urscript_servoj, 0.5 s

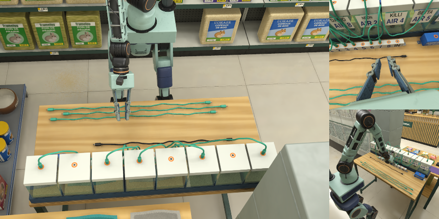R joints 44 25 29 135 -2 -13 -30, 523 -106 939, 61 -1 -79, 14 -98 13, 24. Torso joints 374. Camera 1407 -89 2280, -56 10 -82, 9 99 6
servoj([0.7638, 0.4386, 0.5021, 2.3481, -0.0270, -0.2263, -0.5299])
rq_move(210)
set_torso([0.374])

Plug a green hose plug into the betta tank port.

servoj([0.5435, 0.3917, 0.2233, 2.2090, -0.1488, 0.1032, -0.6970])
